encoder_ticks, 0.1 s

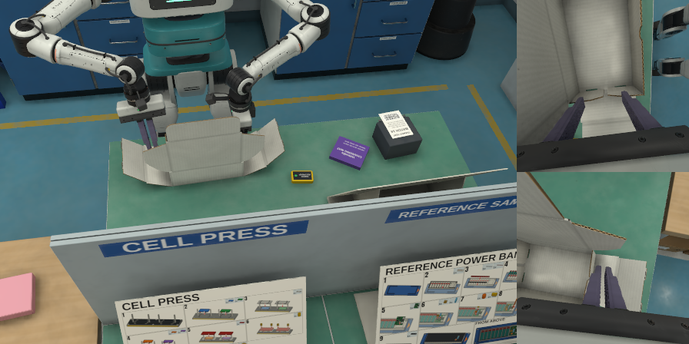R joints 92 42 -97 107 75 -73 67, 515 -149 136, 31 8 -95, 4 -100 -7, 8. L joints 90 28 -100 90 89 -79 -26, 492 119 88, 2 -1 -100, -100 -2 -2, 78. Torso joints 399. Base. Camera 1465 -45 1272, -58 14 -81, 19 98 3
3093,2521,950,3265,2902,1215,2806,8,3071,2372,907,3077,3059,1151,1747,78,399,0,0,2048

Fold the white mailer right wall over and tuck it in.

3074,2610,991,3174,3075,1206,2591,48,3058,2370,902,3066,3064,1155,1738,79,398,0,0,2048
